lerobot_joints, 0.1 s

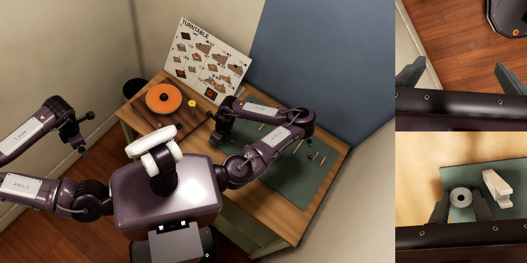R joints 98 68 -122 119 -67 -9 101, 367 -297 25, -1 0 -100, 60 -80 0, 35. L joints 134 68 -129 125 -83 14 72, 384 301 188, 0 0 -100, -94 -34 0, 110. Torso joints 756. Base. Camera -205 13 1293, 45 -15 -88, -22 -97 6
{"right_j1.pos": 97.9, "right_j2.pos": 68.3, "right_j3.pos": -122.3, "right_j4.pos": 118.9, "right_j5.pos": -66.7, "right_j6.pos": -9.1, "right_j7.pos": 100.7, "right_grip.pos": 31, "left_j1.pos": 134.2, "left_j2.pos": 67.9, "left_j3.pos": -129.0, "left_j4.pos": 124.7, "left_j5.pos": -83.5, "left_j6.pos": 14.0, "left_j7.pos": 72.3, "left_grip.pos": 100, "t1.pos": 756.2, "forward.pos": 0.0, "left.pos": 0.0, "turn_left.pos": 0.0}

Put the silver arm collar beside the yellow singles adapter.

{"right_j1.pos": 98.8, "right_j2.pos": 68.8, "right_j3.pos": -121.7, "right_j4.pos": 119.7, "right_j5.pos": -67.9, "right_j6.pos": -8.5, "right_j7.pos": 101.1, "right_grip.pos": 23, "left_j1.pos": 134.2, "left_j2.pos": 68.0, "left_j3.pos": -129.0, "left_j4.pos": 124.8, "left_j5.pos": -83.5, "left_j6.pos": 14.0, "left_j7.pos": 72.3, "left_grip.pos": 100, "t1.pos": 756.4, "forward.pos": 0.2, "left.pos": 0.1, "turn_left.pos": 0.0}
